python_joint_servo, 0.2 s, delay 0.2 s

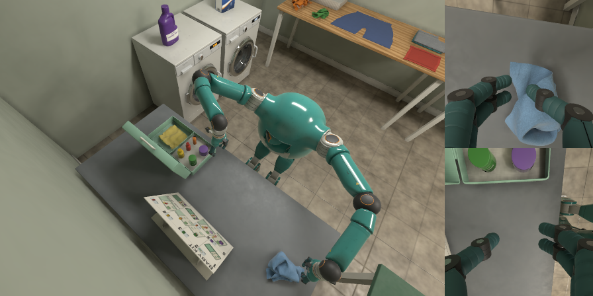R joints 140 81 -92 115 -63 90 63, 433 -205 1019, 0 1 -100, -100 1 0, 50, tips 0 -34 145, 12 33 147, -12 33 147. L joints 121 76 -112 61 -63 76 9, 599 460 871, -1 0 -100, 100 8 -1, 18, tips 0 18 145, 12 -17 147, -12 -17 147. Torso joints 390. Base. Camera 875 124 1967, -42 -29 -86, -63 78 5
right.servo_j([2.439, 1.408, -1.597, 2.009, -1.098, 1.571, 1.091])
right.gripper.move(0.050)
right.move_thumb(0.000, -0.034, 0.145)
right.move_index(0.012, 0.033, 0.147)
right.move_middle(-0.012, 0.033, 0.147)
left.servo_j([2.107, 1.323, -1.948, 1.070, -1.100, 1.323, 0.154])
left.gripper.move(0.018)
left.move_thumb(0.000, 0.018, 0.145)
left.move_index(0.012, -0.017, 0.147)
left.move_middle(-0.012, -0.017, 0.147)
torso.move(0.390)
base.move(0.000, 0.000, 0.000)

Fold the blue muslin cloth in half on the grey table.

right.move_thumb(0.000, -0.033, 0.145)
right.move_middle(-0.012, 0.033, 0.146)
left.servo_j([2.016, 1.279, -1.940, 1.020, -1.089, 1.264, 0.144])
